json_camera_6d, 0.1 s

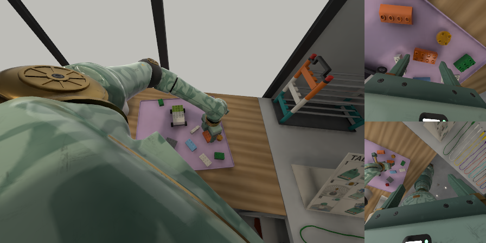R 346 32 175, 0 56 83, 68 61 -41, 110. L 138 65 719, 0 56 83, 38 77 -52, 76. Base. Head 47 56. Camera 685, 0 -56 -83
{"right": {"position": [0.346, 0.032, 0.175], "rotation": [0.734, -0.562, 0.381, 0.679, 0.609, -0.410], "gripper": 0.110}, "left": {"position": [0.138, 0.065, 0.719], "rotation": [0.926, -0.315, 0.207, 0.377, 0.769, -0.516], "gripper": 0.076}, "base": [0.000, 0.000, 0.000], "head": [0.825, 0.980]}

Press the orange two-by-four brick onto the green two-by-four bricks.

{"right": {"position": [0.346, 0.032, 0.175], "rotation": [0.734, -0.561, 0.381, 0.679, 0.609, -0.410], "gripper": 0.110}, "left": {"position": [0.137, 0.070, 0.726], "rotation": [0.926, -0.316, 0.208, 0.378, 0.769, -0.516], "gripper": 0.076}, "base": [0.000, 0.000, 0.000], "head": [0.827, 0.980]}
